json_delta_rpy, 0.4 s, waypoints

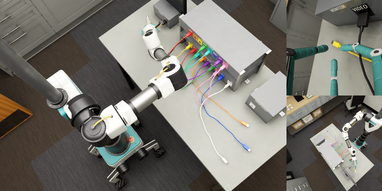R 623 310 63, 39 71 -59, -29 -51 -81, 32, tips 0 -22 200, 19 11 200, -20 11 199. Base. Camera 144 -611 1428, 11 38 -92, 79 -60 -15

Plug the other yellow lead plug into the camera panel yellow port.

{"arm": {"position": {"x": 11.9, "y": 19.8, "z": -17.0}, "rotation": {"roll": 0.6, "pitch": -0.4, "yaw": -1.8}, "index": {"index_x": 0.0, "index_y": 0.1, "index_z": -0.1}, "middle": {"middle_x": 0.7, "middle_y": 0.2, "middle_z": -0.1}}, "base": {"forward": 0.0, "left": 0.3, "turn_left": 0.0}}
